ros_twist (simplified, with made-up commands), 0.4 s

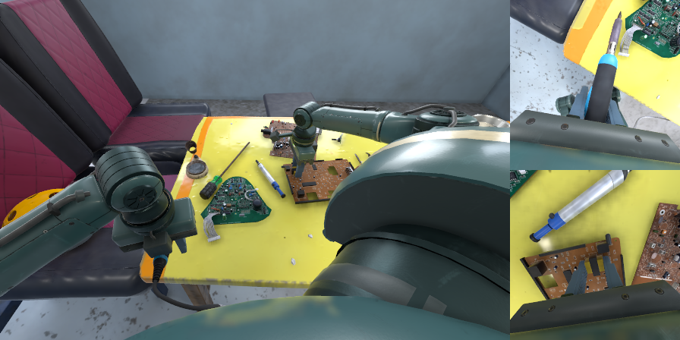R 409 -531 630, 1 0 -100, 83 -56 1, 30. L 348 -79 762, 9 -3 -100, -43 -90 -1, 27. Base. Head -42 44. Camera 91 -55 1166, 53 -48 -69, -67 -74 0

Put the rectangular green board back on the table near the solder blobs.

right_twist: {linear: {x: 0.000, y: 0.002, z: -0.007}, angular: {x: 0.00, y: 0.00, z: 0.00}}
right_gripper: {position: 0.000}
left_twist: {linear: {x: 0.000, y: 0.000, z: 0.000}, angular: {x: 0.00, y: 0.00, z: 0.00}}
left_gripper: {position: 0.000}
cmd_vel: {linear: {x: 0.000, y: 0.000}, angular: {z: 0.000}}
head: {pan: 0.00, tilt: 0.00}
